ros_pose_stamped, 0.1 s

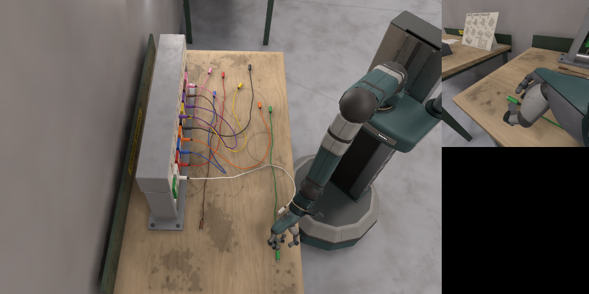R 642 123 42, 33 54 -77, 85 -52 0, 15, tips 17 26 106, 17 68 108, 6 44 74. Base. Camera 1082 281 1340, -36 -40 -84, -74 67 0
pose: {position: {x: 0.6423, y: 0.1230, z: 0.0421}, orientation: {x: -0.822, y: -0.459, z: -0.295, w: 0.164}}
gripper: {position: 0.0150}
thumb: {thumb_x: 0.0174, thumb_y: 0.0260, thumb_z: 0.1063}
index: {index_x: 0.0172, index_y: 0.0681, index_z: 0.1081}
middle: {middle_x: 0.0065, middle_y: 0.0439, middle_z: 0.0740}
base: {forward: 0.0000, left: 0.0000, turn_left: 0.000}

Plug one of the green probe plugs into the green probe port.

pose: {position: {x: 0.6597, y: 0.1183, z: 0.0160}, orientation: {x: -0.824, y: -0.456, z: -0.296, w: 0.162}}
gripper: {position: 0.0152}
thumb: {thumb_x: 0.0175, thumb_y: 0.0258, thumb_z: 0.1064}
index: {index_x: 0.0172, index_y: 0.0682, index_z: 0.1081}
middle: {middle_x: 0.0065, middle_y: 0.0439, middle_z: 0.0741}
